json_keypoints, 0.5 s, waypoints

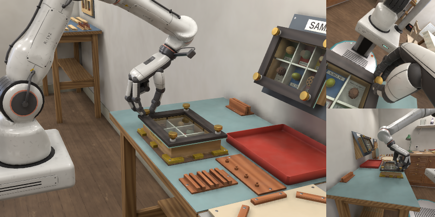R 472 80 91, -1 -1 -100, -100 6 1, 15, tips 22 49 175, 34 85 178, 9 86 177, -14 58 81, -31 59 73. Base. Camera 14 -1145 555, 37 87 -33, 92 -39 1
{"arm": {"points": [472.7, 81.5, 211.3, 489.8, 79.2, 91.2, 454.3, 81.3, 91.4], "thumb": [21.8, 48.6, 175.4], "index": [34.2, 84.8, 178.0], "middle": [8.7, 85.9, 177.3], "ring": [-14.4, 58.3, 81.0], "little": [-30.7, 58.6, 73.1]}, "base": [0.0, 0.0, 0.000]}

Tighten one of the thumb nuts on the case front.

{"arm": {"points": [472.2, 78.5, 210.6, 482.0, 75.8, 90.6, 462.4, 82.9, 90.7], "thumb": [22.6, 62.2, 171.7], "index": [32.1, 75.5, 175.0], "middle": [8.7, 77.6, 174.3], "ring": [-14.2, 60.9, 79.1], "little": [-30.7, 59.6, 72.1]}, "base": [0.1, 0.0, 0.000]}
